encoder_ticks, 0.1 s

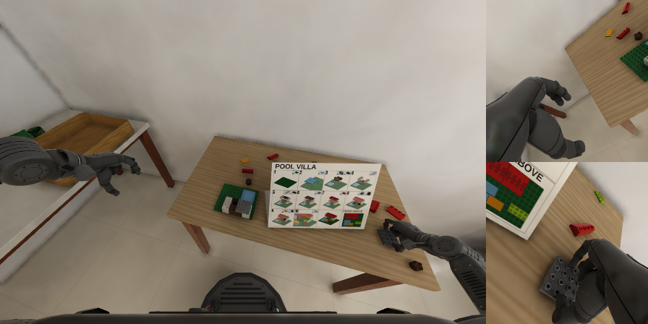R joints -21 50 17 71 76 -37 -33, 302 -615 9, 0 0 -100, 99 -11 0, 33, tips 16 15 108, 15 81 111, 6 45 63, -10 42 56, -22 42 51. L joints 6 107 -18 126 81 -36 26, 373 367 313, 0 0 -100, -97 26 0, 68, tips 15 -5 124, 24 -89 126, 6 -88 125, -10 -40 66, -21 -39 60. Torso joints 374. Base. Head 0 47. Camera 70 -1 726, 68 0 -73, 0 -100 0
1805,2614,2237,2860,2916,1629,1678,33,16,15,108,15,81,111,6,45,63,-10,42,56,-22,42,51,2119,3264,1838,3476,2970,1639,2343,68,15,-5,124,24,-89,126,6,-88,125,-10,-40,66,-21,-39,60,374,0,0,2048,2048,2582

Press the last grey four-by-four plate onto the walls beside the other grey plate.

1776,2629,2259,2896,2907,1619,1713,18,16,26,107,17,68,108,6,45,63,-10,42,56,-22,42,50,2119,3264,1838,3476,2970,1639,2343,68,15,-5,124,24,-90,125,6,-88,125,-10,-40,66,-22,-39,59,374,0,0,2048,2048,2582
